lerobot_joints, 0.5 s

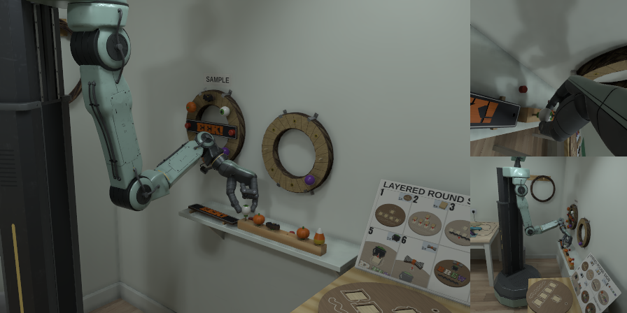R joints -60 6 105 -49 -96 17, 439 283 73, 18 -56 -81, 95 31 0, 14, tips 20 33 148, 21 79 150, 8 53 84, -14 48 75. Torso joints 553. Camera 500 -1134 566, -7 97 -22, 100 7 1
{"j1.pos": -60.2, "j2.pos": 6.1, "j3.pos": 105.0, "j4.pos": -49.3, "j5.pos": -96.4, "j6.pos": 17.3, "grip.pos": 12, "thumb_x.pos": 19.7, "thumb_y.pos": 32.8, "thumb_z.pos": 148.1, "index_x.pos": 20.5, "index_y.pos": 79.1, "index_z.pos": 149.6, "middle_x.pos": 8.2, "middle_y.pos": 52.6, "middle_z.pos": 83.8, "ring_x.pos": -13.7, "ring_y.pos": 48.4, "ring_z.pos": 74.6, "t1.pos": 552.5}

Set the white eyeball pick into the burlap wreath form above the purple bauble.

{"j1.pos": -55.6, "j2.pos": 4.0, "j3.pos": 116.9, "j4.pos": -46.7, "j5.pos": -93.7, "j6.pos": 19.2, "grip.pos": 0, "thumb_x.pos": 20.7, "thumb_y.pos": 41.8, "thumb_z.pos": 146.1, "index_x.pos": 21.5, "index_y.pos": 70.1, "index_z.pos": 147.6, "middle_x.pos": 8.2, "middle_y.pos": 52.6, "middle_z.pos": 77.1, "ring_x.pos": -13.7, "ring_y.pos": 50.2, "ring_z.pos": 68.6, "t1.pos": 552.5}
